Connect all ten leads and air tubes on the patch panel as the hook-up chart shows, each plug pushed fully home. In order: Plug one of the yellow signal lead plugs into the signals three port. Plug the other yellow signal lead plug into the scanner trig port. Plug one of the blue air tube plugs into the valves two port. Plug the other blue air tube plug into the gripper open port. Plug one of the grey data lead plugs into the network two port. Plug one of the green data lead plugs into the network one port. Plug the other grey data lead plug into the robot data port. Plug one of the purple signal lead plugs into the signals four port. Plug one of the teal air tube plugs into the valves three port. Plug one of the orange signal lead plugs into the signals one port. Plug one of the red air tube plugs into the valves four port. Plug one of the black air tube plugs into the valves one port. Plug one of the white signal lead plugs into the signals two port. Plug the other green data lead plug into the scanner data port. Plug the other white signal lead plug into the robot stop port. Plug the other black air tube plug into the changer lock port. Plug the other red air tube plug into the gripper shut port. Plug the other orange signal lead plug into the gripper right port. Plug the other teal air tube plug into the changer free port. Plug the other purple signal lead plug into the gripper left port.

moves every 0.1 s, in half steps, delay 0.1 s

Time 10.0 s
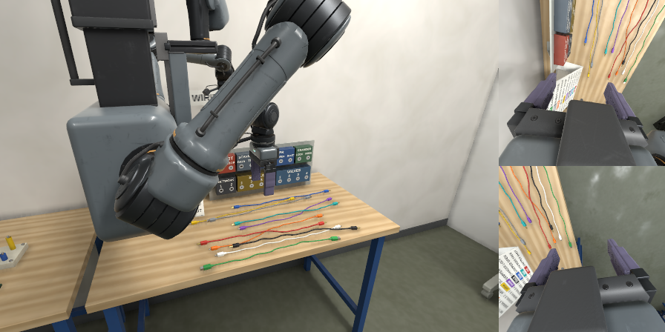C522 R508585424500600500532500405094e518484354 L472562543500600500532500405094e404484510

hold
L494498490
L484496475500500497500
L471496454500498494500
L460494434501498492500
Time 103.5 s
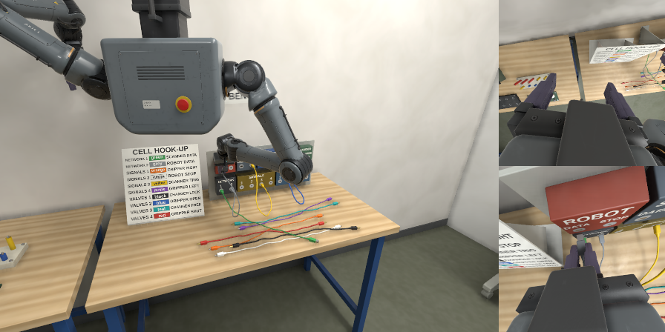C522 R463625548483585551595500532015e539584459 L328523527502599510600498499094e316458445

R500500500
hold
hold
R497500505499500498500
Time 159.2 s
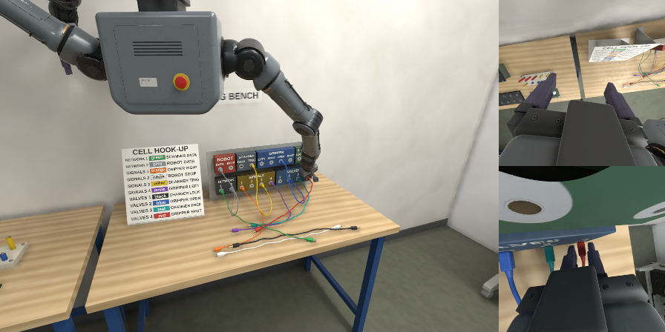C522 R585656595517577561586458529024e556552498 L328508527502599510600498500094e315442445

R491446452
R483430443
R482422439
R485422439500502500500
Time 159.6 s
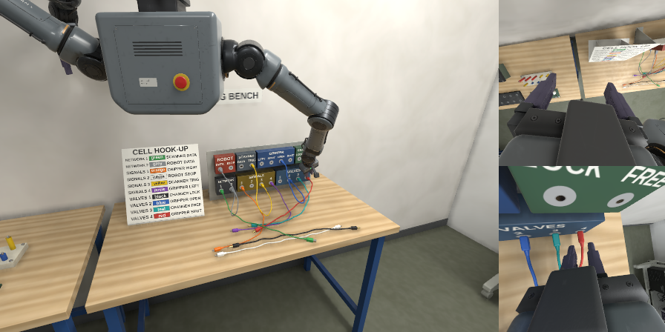C522 R583645585518577561586457529024e569541485 L328508527502599510600498499094e316442445

R496430440500510500500
R515446443501520502500
R537470450501528502500
R553492455500532500500
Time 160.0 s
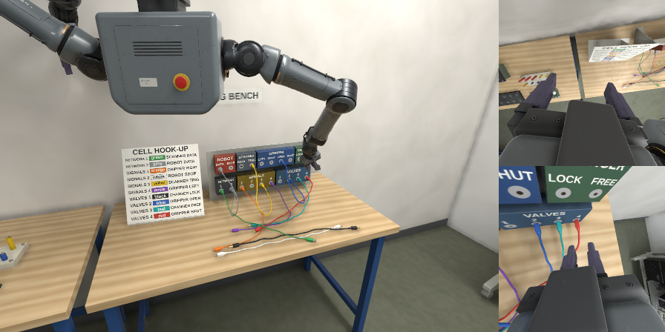C522 R583630572522577559588457522024e579523476 L328508527502599510600498499094e316442445

R553506455500536503500
R548514451500536506500
R536518446501534507500
R525520442501534510500
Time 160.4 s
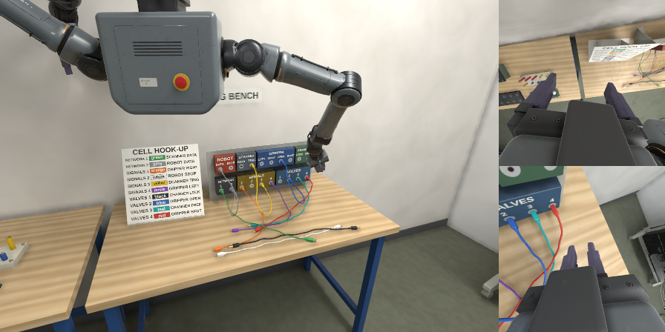C522 R594630561535578552592460498024e580519474 L328508527502599510600498499094e316442445

R519520442502534512500
R518520440503534513500
R515522440504534515500
R516524442504532515500
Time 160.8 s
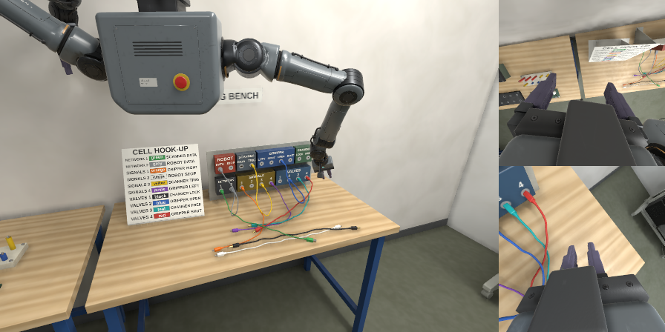C522 R599634548541581543591468473024e581517472 L328508527502599510600498499094e316442445

R517522443507532515500
R520522443507532515500
R522522445509532513500
R522522445509532513500e502494499
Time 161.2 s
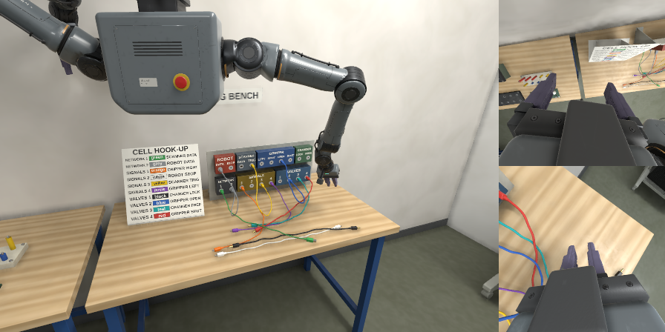C522 R603639536541583537584481450024e581515470 L328508527502599510600498499094e316442445

R520522443509532511500
R521520448511532509500
R520526441509534511500
R520526441509534508500
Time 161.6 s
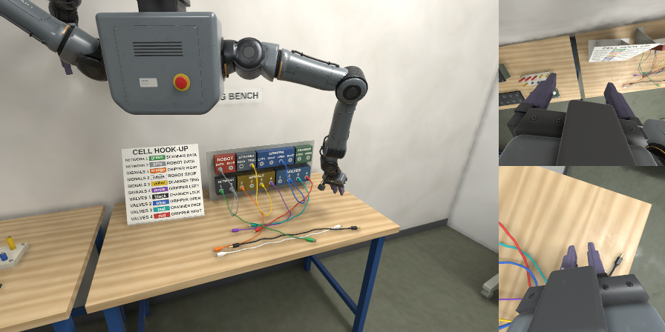C522 R608644523542585533570492429024e581515469 L328508527502599510600498499094e316442445

R520524441507534505500
R519526439504536502500
R519526439503536500500
R519528439500536500500
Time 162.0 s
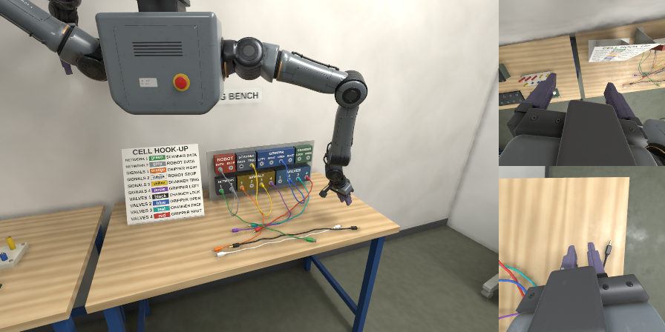C522 R613650510546585525549500413024e580519466 L329508527502599510600498499094e316442445

R519532442500534500500
R517534449500532500500
R511534464498526501500
R507530484500518500500
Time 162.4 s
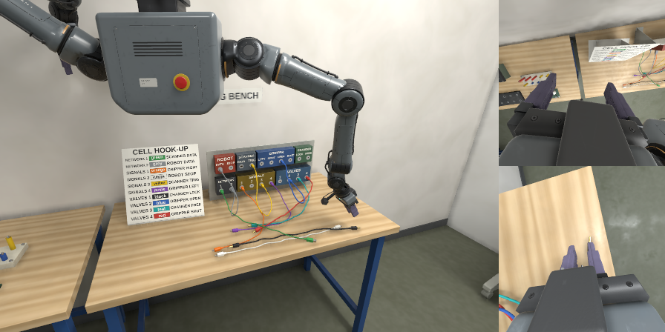C522 R617657497551585513524500403024e577525462 L328508527502599510600498499094e316442445

R502520493500510500500
R499510496
hold
R502502499
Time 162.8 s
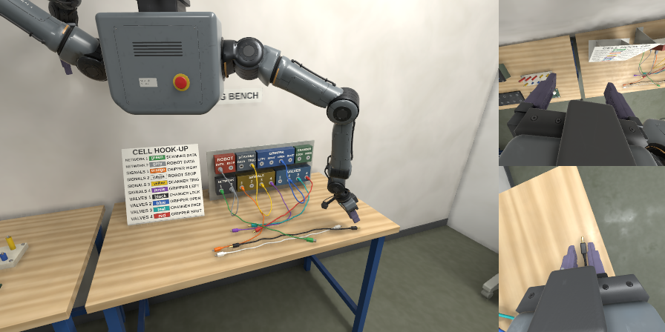C522 R618662495552585508515500401024e575531461 L328508527502599510600498499094e316442445

hold
R500500500
R498504501499502498500
R496524501499506498500
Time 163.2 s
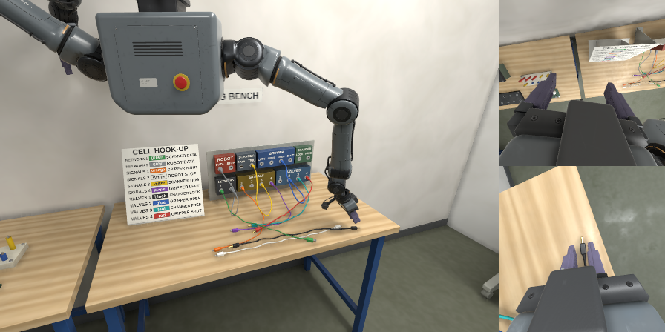C522 R618662495552585508515500401024e575531461 L328508527502599510600498499094e316442445

R493546501500508500500
R493550501
R497540500
R500524500
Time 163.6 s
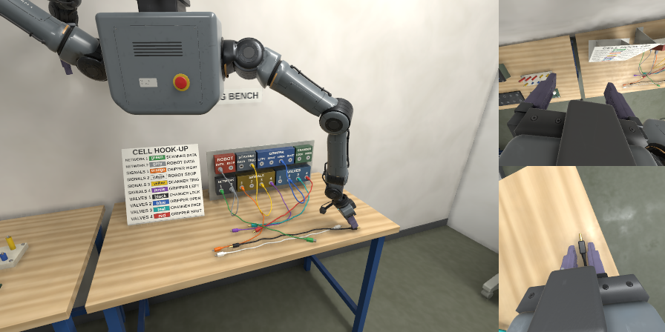C522 R617670495552585505511500401024e569540461 L328508527502599510600498499094e316442445

R500512500
hold
hold
R500500500502502499476
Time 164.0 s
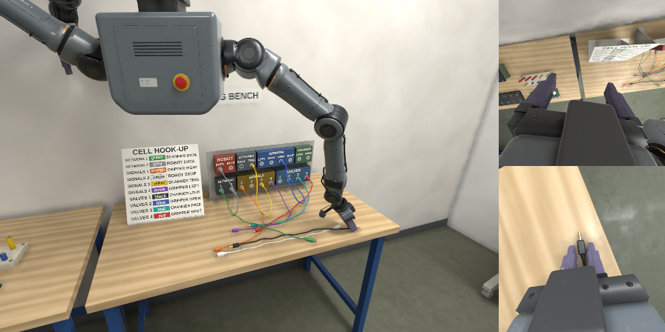C522 R617674495552585506511500401024e567544462 L328508527502599510600498499094e316442445

hold
R499500498500500500500
R500500500
hold
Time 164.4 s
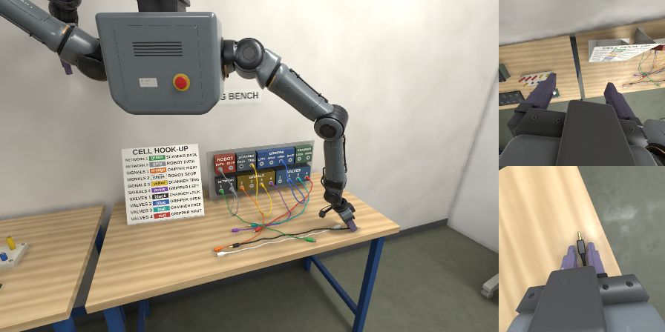C522 R617674495553585506510500401024e567544462 L328508527502599510600498499094e316442445

hold
hold
hold
hold
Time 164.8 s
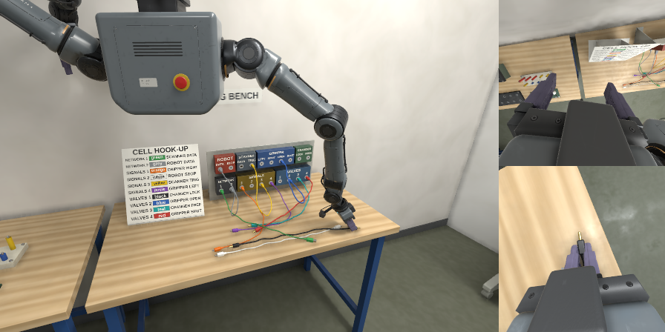C522 R617674495553585506510500401013e567544462 L328508527502599510600498499094e316442445

hold
R496480501500492500500
R490458506500484500500e533446496
R478446514500476500500
R460446521500468500500
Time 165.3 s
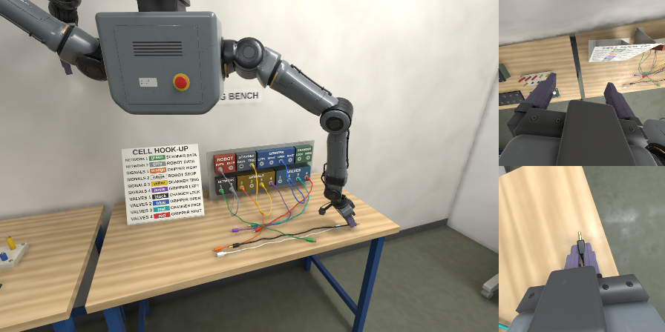C522 R615668496552585510519500402013e570539461 L329508527502599510600498499094e316442445

R448452523497464500500
R445454525496462498500
R445456528493464495500
R447460527492464494500
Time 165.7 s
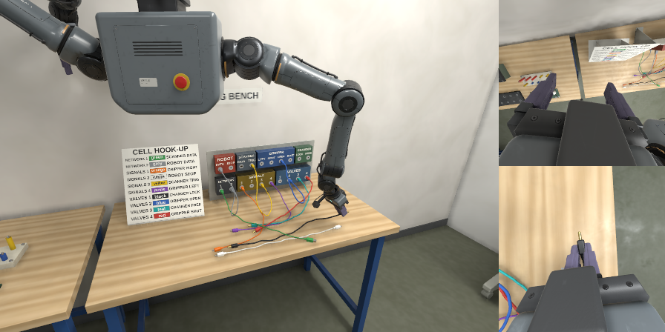C522 R604656501549584522545497411013e577525462 L329508527502599510600498499094e315442445

R450462524489466491500
R453462525487468488500
R453464525486468486500
R453466525487468485500
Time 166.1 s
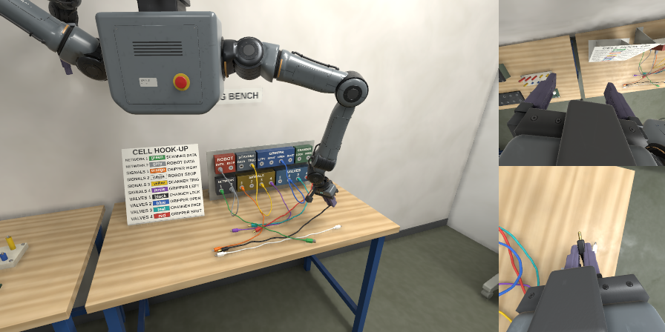C522 R592648507549583527566485426013e580518465 L328508527502599510600498499094e315442445

R453470525489470483500
R453472525487470482500
R454472526489470481500
R453472525490470479500
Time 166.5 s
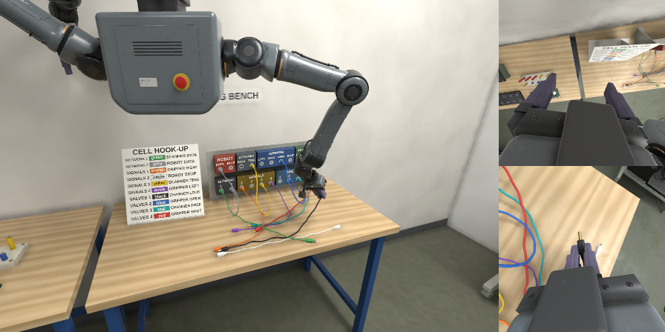C522 R582641512553579531578469445013e580517466 L328508527502599510600498499094e316442445

R453472525492470481500
R455470525493470480500
R457466526496468480500
R457464523496468480500
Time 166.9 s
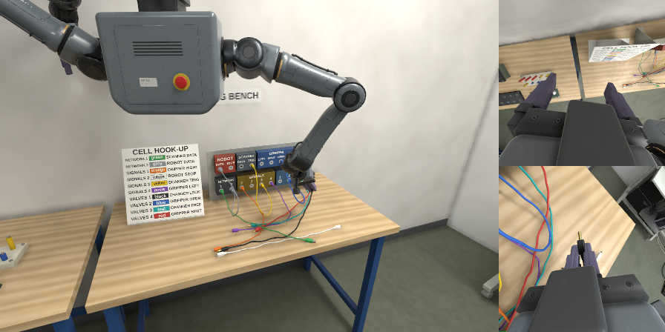C522 R571634517556573539582454467013e579522465 L328508527502599510600498499094e315442445

R463462524496468480500
R462462527497466481500
R459466532500464484500
R454474539502464487500
